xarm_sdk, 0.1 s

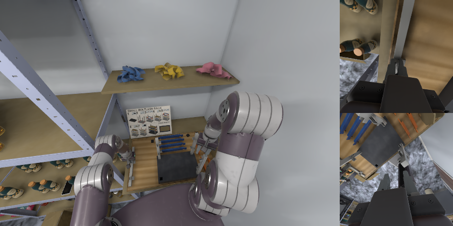R 255 -297 382, -7 14 -99, -64 -77 -6, 38. L 503 146 43, 5 0 -100, -18 -98 -1, 10. Base. Camera 21 -27 983, 68 -23 -69, -32 -95 0
right.set_servo_cartesian([254.5, -296.8, 381.6, -176.5, 8.2, -39.3])
right.set_gripper_position(347)
left.set_servo_cartesian([502.8, 145.6, 43.1, -179.7, -3.1, -10.3])
left.set_gripper_position(92)
base.move(0.0, 0.0, 0.0)

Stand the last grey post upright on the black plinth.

right.set_servo_cartesian([260.8, -274.5, 381.3, -176.4, 13.0, -59.0])
left.set_servo_cartesian([502.6, 145.2, 63.8, -179.9, -3.1, -10.0])
left.set_gripper_position(2)
